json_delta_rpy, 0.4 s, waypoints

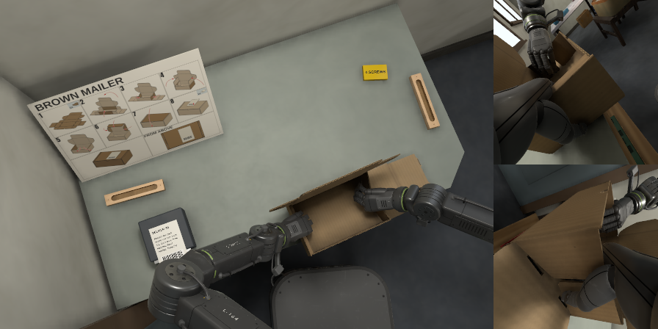R 433 -36 775, 49 16 -86, -27 96 2, 10, tips 13 23 105, 16 45 106, 3 47 104, -10 46 102, -23 46 91. L 347 151 768, 5 -10 -99, -32 94 -11, 7, tips 12 -30 104, 18 -49 103, 4 -49 104, -11 -51 101, -24 -51 92. Base. Camera 295 308 2092, 18 -2 -98, -9 -100 1

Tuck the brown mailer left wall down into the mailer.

{"right": {"position": {"x": -2.5, "y": -19.9, "z": 23.8}, "rotation": {"roll": -5.5, "pitch": 17.8, "yaw": 0.0}, "grip": 0.44, "thumb": {"thumb_x": 0.0, "thumb_y": -8.2, "thumb_z": -0.2}, "index": {"index_x": 1.2, "index_y": 18.0, "index_z": -0.6}, "middle": {"middle_x": 0.0, "middle_y": 16.0, "middle_z": 1.0}, "ring": {"ring_x": 0.0, "ring_y": 17.0, "ring_z": 0.0}, "little": {"little_x": 0.6, "little_y": 19.8, "little_z": -0.1}}, "left": {"position": {"x": -0.8, "y": 0.2, "z": -10.9}, "rotation": {"roll": -0.5, "pitch": 0.8, "yaw": -0.1}, "grip": 0.00, "thumb": {"thumb_x": 1.7, "thumb_y": -9.9, "thumb_z": -3.0}, "index": {"index_x": -0.1, "index_y": 1.3, "index_z": -0.4}, "middle": {"middle_x": 0.0, "middle_y": -1.0, "middle_z": 0.0}, "ring": {"ring_x": 0.0, "ring_y": 0.2, "ring_z": -0.1}, "little": {"little_x": 0.8, "little_y": 0.0, "little_z": 0.0}}, "base": {"forward": 0.0, "left": -0.1, "turn_left": 0.0}}
